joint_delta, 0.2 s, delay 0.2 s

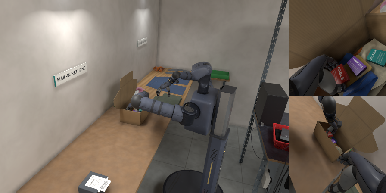R joints 94 74 -81 124 90 -63 13, 460 -235 963, 1 1 -100, 78 63 1, 80, tips 15 -1 124, 21 94 125, 3 94 125, -13 95 122, -28 96 107. L joints 101 21 -110 95 59 -71 93, 604 49 865, 2 0 -100, -99 -16 -2, 55, tips 14 -12 125, 21 -82 125, 4 -82 126, -12 -82 122, -27 -78 109. Torso joints 591. Base. Camera -299 1369 1742, 47 -78 -41, -85 -52 3

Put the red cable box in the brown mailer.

R500500500500500500500501t500500500i500500500m500500500r500500500l500501500 L482496494495481507510485t501488499i499506500m499504499r500503500l500500500 B500500500
